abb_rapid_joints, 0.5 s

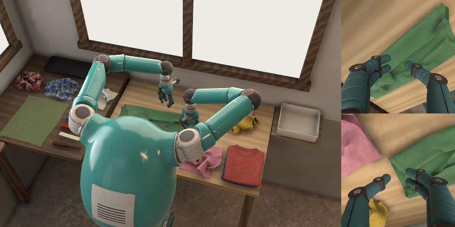R joints 108 64 -97 125 84 -67 13, 398 -150 834, 4 0 -100, 32 95 1, 29, tips 0 -24 146, 12 23 147, -12 23 147. L joints 110 36 -86 86 97 -79 123, 496 8 870, -3 1 -100, -64 -77 2, 28, tips 0 23 146, 12 -22 147, -12 -22 147. Torso joints 431. Base. Camera -854 -470 2407, 63 21 -75, 30 -95 -2
T_ROB_R: MoveAbsJ [107.5,64.0,-97.2,125.0,83.7,-67.4,13.4], vmax, fine, tool0;
T_ROB_R: g_MoveTo 28.9;
T_ROB_R: Set_thumb [0.0,-23.5,145.6];
T_ROB_R: Set_index [11.5,22.5,146.6];
T_ROB_R: Set_middle [-11.5,22.6,146.5];
T_ROB_L: MoveAbsJ [110.0,36.3,-86.4,86.3,97.3,-79.4,122.7], vmax, fine, tool0;
T_ROB_L: g_MoveTo 27.6;
T_ROB_L: Set_thumb [0.0,22.7,145.6];
T_ROB_L: Set_index [11.5,-22.2,146.9];
T_ROB_L: Set_middle [-11.5,-21.7,146.8];
Set_torso [431.2];
Set_base [0.0,0.0,0.0];

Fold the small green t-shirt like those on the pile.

T_ROB_R: MoveAbsJ [107.9,63.1,-99.2,126.8,80.5,-66.0,6.6], vmax, fine, tool0;
T_ROB_R: g_MoveTo 28.0;
T_ROB_R: Set_thumb [0.0,-23.1,145.6];
T_ROB_R: Set_index [11.5,22.0,146.6];
T_ROB_R: Set_middle [-11.5,22.1,146.6];
T_ROB_L: MoveAbsJ [111.0,24.1,-86.2,72.8,97.3,-79.7,137.5], vmax, fine, tool0;
T_ROB_L: g_MoveTo 27.9;
T_ROB_L: Set_thumb [0.0,22.2,145.6];
T_ROB_L: Set_index [11.5,-22.3,146.9];
T_ROB_L: Set_middle [-11.5,-22.1,146.8];
Set_torso [430.2];
Set_base [-0.2,0.0,0.0];
